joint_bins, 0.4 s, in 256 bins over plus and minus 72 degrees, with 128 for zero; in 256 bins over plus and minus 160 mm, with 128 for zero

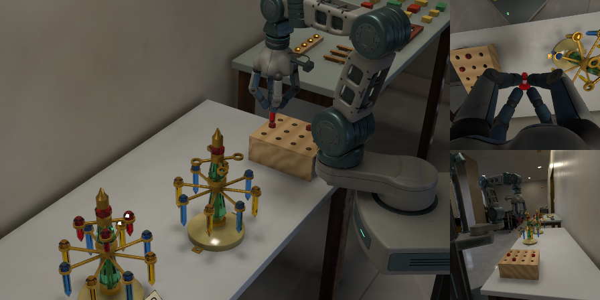R joints 17 33 -22 124 0 78 -52, 365 -219 303, 1 -1 -100, 100 4 1, 18, tips 0 -19 157, 18 0 157, 0 18 157, -18 0 157. Torso joints 579. Base. Camera 561 1346 1142, -4 -85 -53, -100 4 2

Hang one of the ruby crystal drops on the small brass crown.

103 130 129 117 129 139 178 5 128 128 128 128 128 128 128 128 128 128 128 128 128 128 128 128
